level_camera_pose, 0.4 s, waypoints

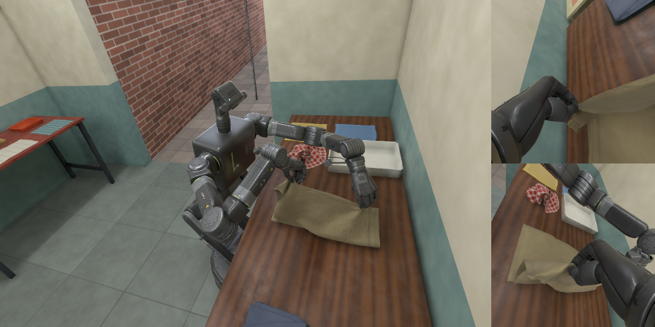R 97 719 848, 4 100 -3, 70 0 72, 0, tips 16 47 121, 16 59 125, 3 54 124, -12 52 122, -28 53 109. L 345 789 749, 15 99 1, -4 0 100, 0, tips 15 -47 122, 17 -57 126, 3 -53 124, -12 -49 121, -28 -51 109. Base. Camera 986, -8 58 81, 99 13 0
R524680462504600497570500572000t500500500i500500500m500500500r500500500l500500500 L586697437515599501496500600000t500500500i500500500m500500500r500500500l500500500 B500500500

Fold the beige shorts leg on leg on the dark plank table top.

R525680464504600496570500572000t503524486i503480492m501493497r500499500 L587697439515599500497500600000t505476486i502520491m501507497l500499500 B500499500
